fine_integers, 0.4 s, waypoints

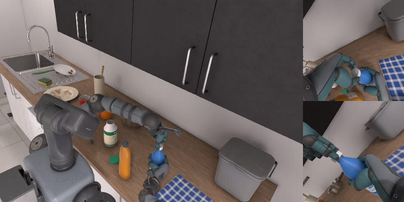R 454 -77 141, 48 88 -2, 88 -48 1, 20, tips 16 26 122, 21 65 124, 4 56 124, -13 62 121, -28 76 109. L 445 -99 227, 0 0 -100, -94 -34 0, 25, tips 17 -24 124, 25 -63 125, 8 -64 126, -10 -43 56, -22 -42 51. Camera -140 -519 872, 66 56 -51, 68 -73 9
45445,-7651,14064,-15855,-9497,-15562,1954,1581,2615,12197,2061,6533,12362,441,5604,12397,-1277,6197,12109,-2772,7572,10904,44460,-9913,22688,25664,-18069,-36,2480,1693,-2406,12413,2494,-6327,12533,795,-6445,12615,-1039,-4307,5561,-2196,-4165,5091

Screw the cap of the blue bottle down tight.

45112,-7486,14120,-14811,-10371,-14493,459,1790,5122,11440,2038,5291,12046,465,4631,11997,-1242,5733,11972,-2676,7226,10903,44381,-9941,22712,19700,-24426,-2,1012,1960,-5839,11096,2085,-4339,11741,595,-5047,12016,-1074,-4257,5583,-2156,-4161,5101
